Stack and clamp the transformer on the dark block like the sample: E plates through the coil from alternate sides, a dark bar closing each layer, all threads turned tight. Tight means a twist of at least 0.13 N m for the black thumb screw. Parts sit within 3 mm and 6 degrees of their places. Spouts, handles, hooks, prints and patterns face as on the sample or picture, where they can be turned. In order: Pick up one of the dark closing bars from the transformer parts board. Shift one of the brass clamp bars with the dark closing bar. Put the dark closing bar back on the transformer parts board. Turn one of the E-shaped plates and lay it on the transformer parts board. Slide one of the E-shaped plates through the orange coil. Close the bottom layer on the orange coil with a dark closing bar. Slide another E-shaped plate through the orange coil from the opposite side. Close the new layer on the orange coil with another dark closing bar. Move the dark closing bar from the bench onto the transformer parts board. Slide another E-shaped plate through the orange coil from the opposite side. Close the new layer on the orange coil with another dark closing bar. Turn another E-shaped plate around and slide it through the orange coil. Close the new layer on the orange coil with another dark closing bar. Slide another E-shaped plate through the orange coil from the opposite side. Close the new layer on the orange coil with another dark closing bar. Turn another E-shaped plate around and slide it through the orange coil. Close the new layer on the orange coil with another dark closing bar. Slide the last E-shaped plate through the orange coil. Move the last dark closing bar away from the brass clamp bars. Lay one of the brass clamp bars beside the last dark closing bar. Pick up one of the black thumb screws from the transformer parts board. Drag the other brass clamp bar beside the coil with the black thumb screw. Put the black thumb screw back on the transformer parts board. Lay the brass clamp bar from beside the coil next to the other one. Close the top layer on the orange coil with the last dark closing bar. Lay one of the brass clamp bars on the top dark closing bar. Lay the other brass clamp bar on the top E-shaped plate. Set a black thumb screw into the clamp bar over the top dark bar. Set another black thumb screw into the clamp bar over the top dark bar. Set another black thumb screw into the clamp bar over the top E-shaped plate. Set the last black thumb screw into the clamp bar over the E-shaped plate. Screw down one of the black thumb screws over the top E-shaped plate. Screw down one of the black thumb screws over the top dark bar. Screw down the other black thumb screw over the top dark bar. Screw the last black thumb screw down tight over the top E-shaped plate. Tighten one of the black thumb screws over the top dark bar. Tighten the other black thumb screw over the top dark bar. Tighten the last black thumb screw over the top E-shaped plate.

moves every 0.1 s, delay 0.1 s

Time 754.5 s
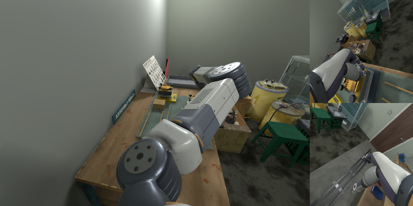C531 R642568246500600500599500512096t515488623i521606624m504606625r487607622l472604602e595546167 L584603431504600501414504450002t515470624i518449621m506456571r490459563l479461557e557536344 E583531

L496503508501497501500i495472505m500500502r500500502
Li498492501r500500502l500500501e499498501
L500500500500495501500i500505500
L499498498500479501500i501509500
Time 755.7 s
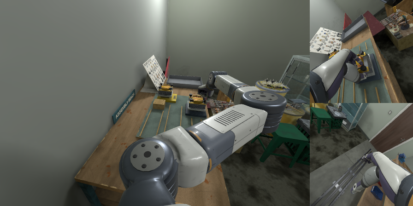C531 R642568246500600500599500512096t515488623i521606624m504606625r487607622l472604602e595546166 L583604432500600503504503400015t515475625i515432626m506457574r490460566l478461559e573550325 E583531

hold
L499500500
hold
Lt500498500i500503500
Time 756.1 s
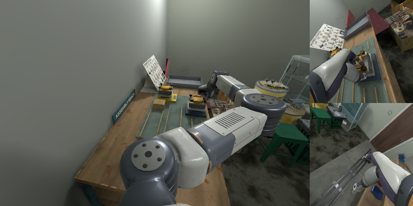C531 R642568246500600500599500512096t515488623i521606624m504606625r487607622l472604602e595546166 L583604432499600504507504400015t515475625i515432626m506457574r490460566l478461559e573552324 E583531

Lt500495500i500506500
Lt500494500i500506500
L500500500500501500500t500495500i500507500
Lt500495500i500502500
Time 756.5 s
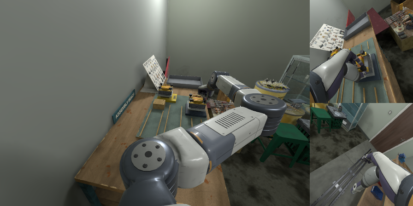C531 R642568246500600500599500512096t515488623i521606624m504606625r487607622l472604602e595546166 L583604432499600504507504400009t515470625i515436626m506456574r490460566l478461559e573552324 E583531

L500500500499502500500t500495500i500501499
Lt500494498i501511497
L500500500500504500500t502483494i504523492m500500497r500500498l501500498
L500500500500508500500t503473488i506532486r500500497
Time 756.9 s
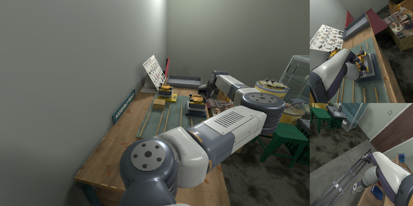C531 R642568246500600500599500512096t515488623i521606624m504606625r487607622l472604602e595546166 L583604432500600503504503400006t515467625i515437626m506456574r490460566l478461559e573552325 E583531

L500500499500515500500t503470486i506533484m500500497l501499497
L500500499500524499500m500500497r500500497
L500500499500530499500m500500497r500500497l501500498
L501500499500532500500m500500497l500500498
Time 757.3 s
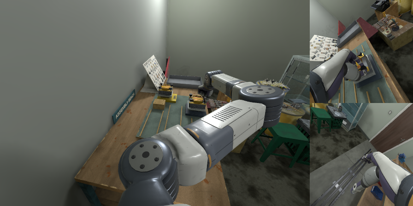C531 R642568246500600500599500512096t515488623i521606624m504606625r487607622l472604602e595546166 L582604432501600503478503402004t519466624i515438626m506456570r490460562l479460556e572546326 E583531

L502500499500532500500t497472487m500500497r500500497l500500498
L502500499500532500500
L501499499500524499500t494473488i506533484m500500497r500499497l500499498
hold
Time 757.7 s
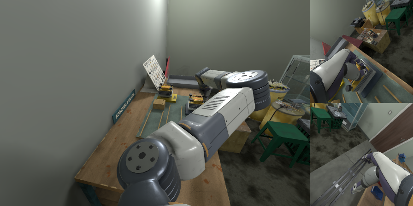C531 R642568246500600500599500512096t515488623i521606624m504606625r487607622l472604602e595546166 L583604432502600503439503421003t522465623i515439626m506456567r490460559l479460554e565539333 E583531

Lt492473488m500500497r500499498l500499498
L501499498500501500500
hold
Lm500499499r500499499l500499499
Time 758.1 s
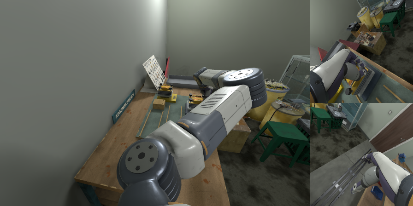C531 R642568246500600500599500512096t515488623i521606624m504606625r487607622l472604602e595546166 L583604432503600503434504425001t519465623i516441626m506456564r490459557l478459552e563538335 E583531

L497499502500506501500e494496506
L497499501500514501500
L497499501500520500500
L496499503500521500500
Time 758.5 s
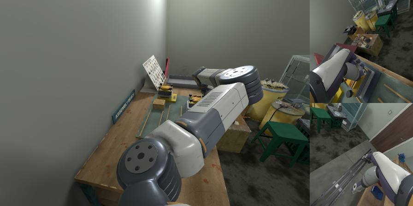C531 R642568246500600500599500512096t515488623i521606624m504606625r487607622l472604602e595546166 L584604431503600502425503434000t517464623i517445624m506455563r490458556l478458551e561537337 E583531

L494499505500521500500t502474488i504523488r500499499
L493499506500521500500
L493500507501516500500
L493500507501508501500t501474488i504520489
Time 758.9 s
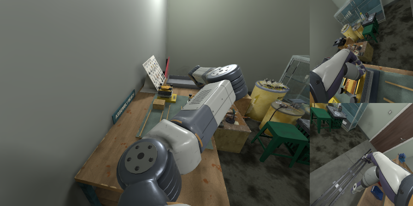C531 R642569246500600500599500512096t515488623i521606624m504606625r487607622l472604602e595546167 L584604431504600500409504459000t518461623i518452622m506455563r490457556l478458551e555538345 E583531

Lt497498501i499496503m500502511r500503510l501503509
hold
Lm500500506r500501506l500502505
Lt496514500i497480501m500499503r500500502l500500502
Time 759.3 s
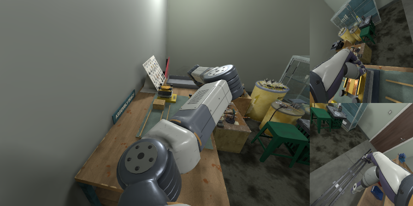C531 R642569246500600500599500512096t515488623i521606624m504606625r487607622l472604602e595546167 L584603431504600500407503464000t518462625i517450625m506457572r490460564l479461559e554539347 E583531

Lt496516499i497476499r500500501
L495502507501498501500t495517499i496474499
L499502503500498500500t498507500i498489499
Lt500499500i500502501
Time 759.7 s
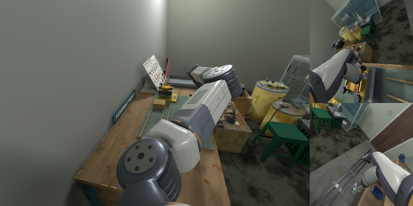C531 R642568246500600500599500512096t515488623i521606624m504606625r487607622l472604602e595546166 L583604432503600501408503462022t514478624i514426624m507456574r490460565l478461559e554539346 E583531

L501499498500498500500t501496500i501507501
L500499499500484500500t501496500i501507501e511492487
L500500501500463500500
L501500500500452500500
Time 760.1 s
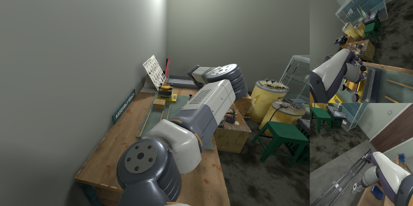C531 R642568246500600500599500512096t515488623i521606624m504606625r487607622l472604602e595546166 L583604432503600501415503447016t515475624i515431625m507456574r490460566l478461560e556538344 E583531

L501499498500452501500e532508463
L501500499500455501500
L500500501501458501500
L500501501501460501500
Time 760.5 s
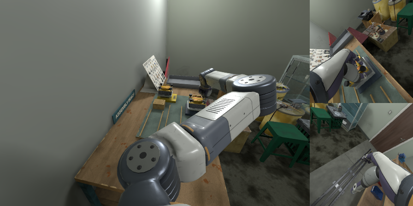C531 R642568246500600500599500512096t515488623i521606624m504606625r487607622l472604602e595546167 L583604432501600502467503406015t515474624i515432625m507456574r490460566l478461560e568540330 E583531

L501500500501464500500
L500500500501477500500
hold
hold
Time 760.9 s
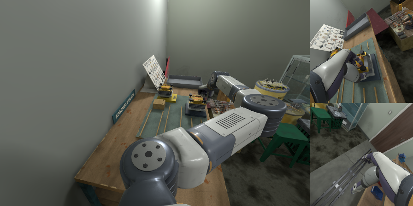C531 R642568246500600500599500512096t515488623i521606624m504606625r487607622l472604602e595546166 L583604432499600504507504400015t515474624i515432625m507456574r490460566l478461560e573553324 E583531

hold
hold
Lt500496500i500505500
L501500500499501500500
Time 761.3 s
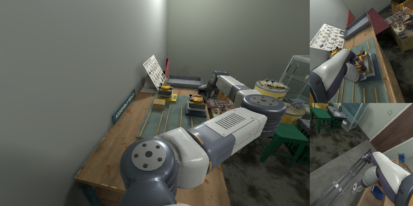C531 R642568246500600500599500512096t515488623i521606624m504606625r487607622l472604602e595546166 L583604432499600504507504400015t515474624i515432626m507456574r490460566l478461560e573553324 E583531

Lt500496500i500506500
L500500500500502500500t500496500
Li500501499
L500500499500502500500t500496500i500500499
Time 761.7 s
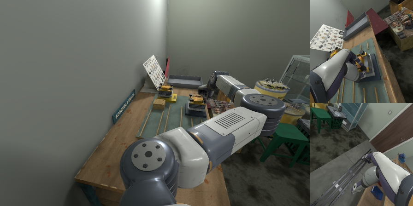C531 R642568246500600500599500512096t515488623i521606624m504606625r487607622l472604602e595546166 L583604432499600503505503400008t515469624i515437626m507456574r490460566l478461560e573553324 E583531

L500500500500506500500t500501500i500502499
L500500500500511499500t501490497i502514496m500500499r500500499l501500499e498486502
L500500500500519499500t502479492i504525491m500500497r500500497l501500497
L500500500500526500500t503471487i506531486
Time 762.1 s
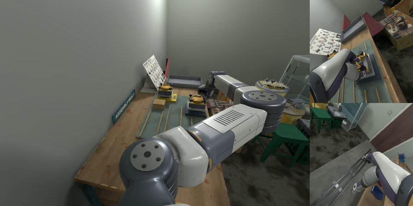C531 R642568246500600500599500512096t515488623i521606624m504606625r487607622l472604602e595546166 L583604432500600503494503400006t515467624i515438625m507456574r490460565l479461559e573550325 E583531

L500500499500530500500m500500497r500500497e487473514
L500500499500531500500t501472488m500500497r500500497l500500498
L500499499500532500500t499476490i505527488m500500497l500500498
L501499499500530500500t497474488i506530486m500500497r500500497l501499498
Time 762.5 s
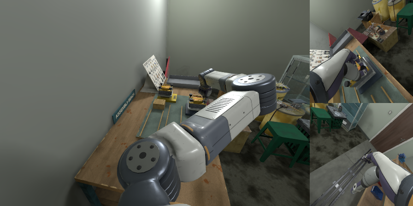C531 R642568246500600500599500512096t515488623i521606624m504606625r487607622l472604602e595546166 L583604432502600503454503412003t520465623i515438625m507456570r490460561l479461556e568540330 E583531

L501499499500520500500m500500497r500500497l501499498e486490515
Lt494474488m500500497l500499498
L502499498t493474489m500500497r500499498l500500498
hold
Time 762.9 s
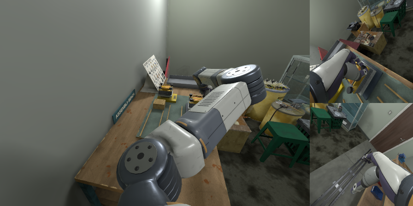C531 R642568246500600500599500512096t515488623i521606624m504606625r487607622l472604602e595546166 L582604432502600503435503424003t522465623i515438625m507456566r491460558l479460553e563536336 E583531

L502499498500502500500t492475489m500500497r499499499l500499498
L502499498500510500500
L502499498500518500500t491474489i506531486m500499498r499499499
L502499499500522500500
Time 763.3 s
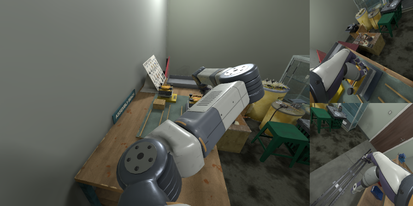C531 R642568246500600500599500512096t515488623i521606624m504606625r487607622l472604602e595546166 L583604432503600502429504430003t521465623i515439625m507456563r490459557l478459551e562536337 E583531

L498499501500520501500
L497500501500513501500t494473488i505527487r500498499
L496500503
hold
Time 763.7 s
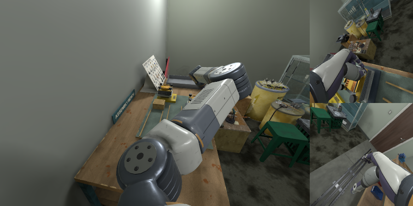C531 R642568246500600500599500512096t515488623i521606624m504606625r487607622l472604602e595546166 L583604431503600502414503449001t517466624i517444624m507455562r490458556l478459551e557536343 E583531

hold
Lt497479491i502516492
Lt500493498i500502499
L495500506500498500500t502502500i499495501
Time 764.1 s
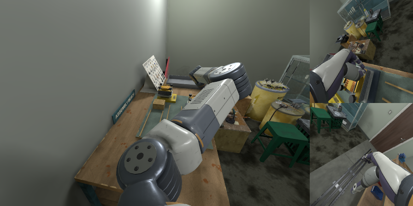C531 R642568246500600500599500512096t515488623i521606624m504606625r487607622l472604602e595546167 L584604431503600501414503449000t515465623i517448623m507455562r490457556l478459551e556536343 E583531

Lt502504500i500493501
L495500505500497501500t501505500i499492501
L495500505501494501500t499507500i498488502m500501505r500502504l500500503
L497501502500478501500t498507500i498489501m500501506r500501503l500501503e514497484
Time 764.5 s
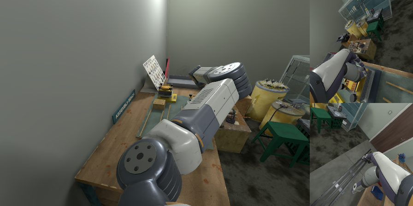C531 R642568246500600500599500512096t515488623i521606624m504606625r487607622l472604602e595546166 L583603432503600501415504447008t517470624i517439624m507455562r490457556l478459551e557536343 E583531

L499501500500462501500t498504500i498491501m499500506r500502507l501502506
L501499498500455501500t499501501i499498501m499500506r500501504l500501504
L501499498500455501500m500500502r500500504l500500503
L501500500500456501500i500503500m500500502r500500502l500500502
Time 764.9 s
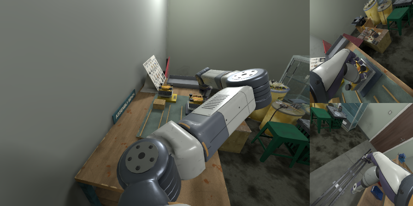C531 R642568246500600500599500512096t515488623i521606624m504606625r487607622l472604602e595546167 L583603432502600502452503412018t515475624i515430626m506456570r490459562l478460557e565538333 E583531

L500501501501459500500m500500502r500500502
L500501501501465500500r500500502
L500500500501479500500m500500502r500500502l500500501
Lm500500502r500501501
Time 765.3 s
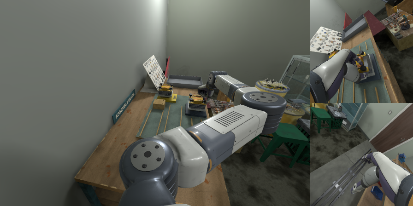C531 R642568246500600500599500512096t515488623i521606624m504606625r487607622l472604602e595546166 L583604432500600503504503400016t515475625i515432626m506456572r490459565l478460558e573551324 E583531

Lr500501501
Ll501501501
hold
Lt500496500i500503500
Lt499494500i500506500
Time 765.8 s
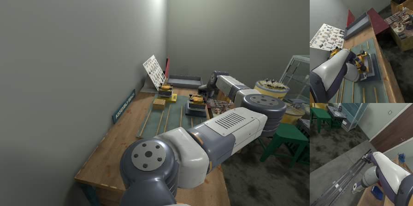C531 R642568246500600500599500512096t515488623i521606624m504606625r487607622l472604602e595546166 L583604432500600504507504400016t515475625i515432626m506456574r490460566l479461560e573553324 E583531

Lt499494500
L500500500499501500500t500494500i501506500
Lt500494500i500501500
L500500500500502500500t500494499
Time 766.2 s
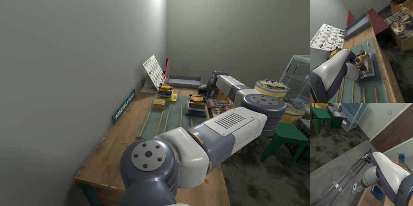C531 R642568246500600500599500512096t515488623i521606624m504606625r487607622l472604602e595546166 L583604432500600503506503400007t515468625i515436626m506456574r490460566l479461560e573553324 E583531

Lt501491497i502511497r500500499l500500499
L500500500500505500500t502481492i504523491m500500497r500500497l500500498
L500500501500509500500t503471487i506533485l501500497
L500500500500516500500t504470487i506532485m500500497r500500497
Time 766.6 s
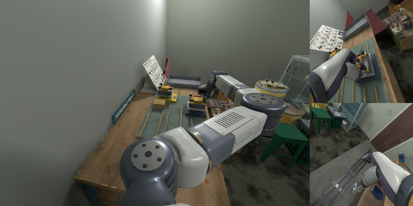C531 R642568246500600500599500512096t515488623i521606624m504606625r487607622l472604602e595546166 L583604432500600503502503400005t515466624i516437626m506456573r490460565l479461559e573552325 E583531

L500499499500524500500m500500497r500500497l501499497
L501500499500530500500t502470487m500500497r500500497
L501500500500532500500t499471487m500500497r500500497l500500498
L502500499500532500500m500500497r500500497l500500498e483479520
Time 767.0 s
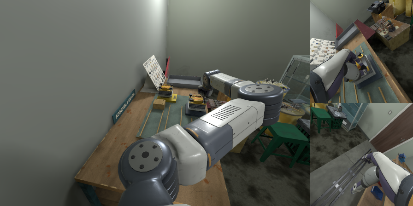C531 R642568246500600500599500512096t515488623i521606624m504606625r487607622l472604602e595546166 L582604432501600503472503404004t520466624i515438625m507456569r490460561l479460555e570544327 E583531

L502500499500531499500
L501499499500523499500t495472487m500500497r500499497l500499498
hold
L501499499500503500500t492472487m500500497l500499498
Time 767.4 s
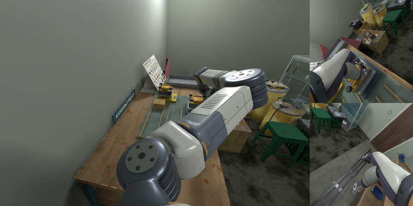C531 R642568246500600500599500512096t515488623i521606624m504606625r487607622l472604602e595546166 L583604432502600503437503423003t522465624i515438625m507456566r490460559l479460553e564538335 E583531

hold
L502499499500501500500m500499498r499499499l500499499
L501499499500507500500
L500499500500515500500t491472487i506532485r500498499
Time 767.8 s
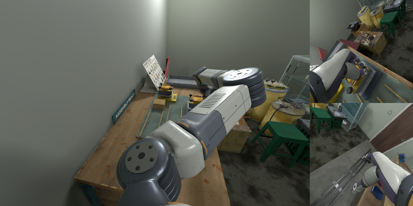C531 R642568246500600500599500512096t515488623i521606624m504606625r487607622l472604602e595546166 L583604432503600502435503424003t521465624i515439625m507455563r490459557l478459551e563538335 E583531

L498500502500520500500
L496499503500521501500t495472487i505527486r500498499e483500519
L493499505501514501500t503472487i504519489e486498515
L494500507501506500500i502515492
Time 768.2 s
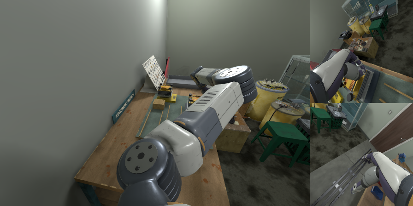C531 R642568246500600500599500512096t515488623i521606624m504606625r487607622l472604602e595546167 L584604431503600501417503444000t515463623i518454620m507455562r490457556l478459551e559538342 E583531

hold
Lt499496501i498491505m499502512r500503511l501502509
Lt498500501i497489505
Lt498511500i497478504
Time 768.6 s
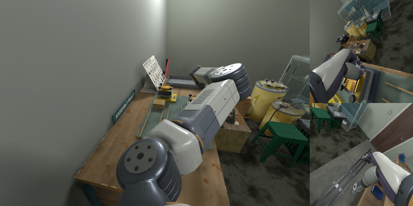C531 R642568246500600500599500512096t515488623i521606624m504606625r487607622l472604602e595546167 L584603431504600501414504449000t517463624i519454621m507456565r490458558l478459553e557537343 E583531

Li496475503r500500502l500500502
Li495472503
L496504506500498501500i496476502
L499502501500498501500i499497500
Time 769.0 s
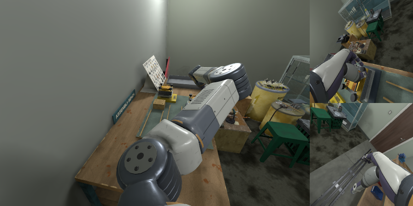C531 R642568246500600500599500512096t515488623i521606624m504606625r487607622l472604602e595546167 L583603432503600502414504449014t515473624i515431625m506457574r490460566l479461560e557537343 E583531

L500499498500497501500i501506500
L500498499500484500500i501509500
L500500500500466500500
L501501500500456500500i500503500e530507465
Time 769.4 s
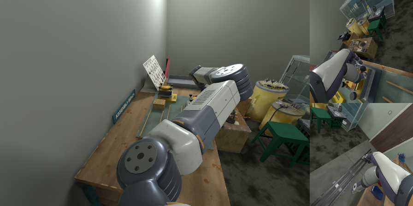C531 R642568246500600500599500512096t515488623i521606624m504606625r487607622l472604602e595546167 L583603432503600502420503440016t515474624i515429626m506457574r490460566l479461560e559537341 E583531

L501500499500456501500
L500499500500457500500
L500500501501459500500
L500501501501461501500
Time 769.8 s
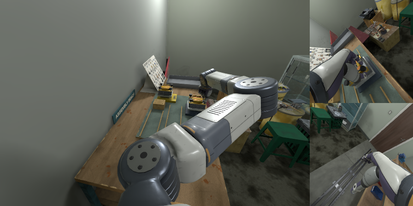C531 R642568246500600500599500512096t515488623i521606624m504606625r487607622l472604602e595546167 L583604432501600502470503405015t515474624i515431626m506457574r490460566l479461560e570543328 E583531

L501501500500474501500
L501500500500489500500
hold
hold
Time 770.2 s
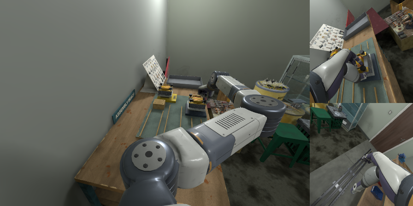C531 R642568246500600500599500512096t515488623i521606624m504606625r487607622l472604602e595546166 L583604432499600503507503400015t515474624i515431626m506457574r490460566l479461560e573553324 E583531

hold
hold
Lt500497500i500506500
L500500500500501500500
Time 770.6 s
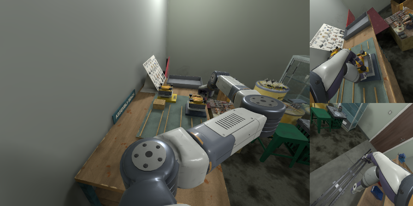C531 R642568246500600500599500512096t515488623i521606624m504606625r487607622l472604602e595546166 L583604432500600503507503400015t515474624i515431626m506457574r490460566l479461560e573554324 E583531

Lt500496501i500506500
L500500500500501500500t500497501i501506500
L500500500500502500500t500496500i500501499
L500500500500503500500t500494499i500501499
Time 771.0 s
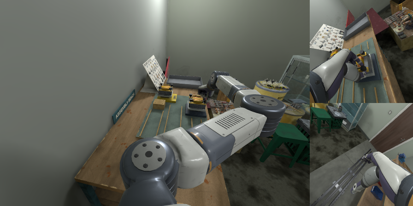C531 R642568246500600500599500512096t515488623i521606624m504606625r487607622l472604602e595546166 L583604432499600503506503400009t515470625i515436626m506457574r490460566l479461560e573553324 E583531

L500500499500506500500t500494499
L500500500500510500500t500494498i501509498e498487502
L500500500500519500500t501484494i503520493m500500497r500500498l500500498
L500500500500526499500t503474489i506530487r500500497
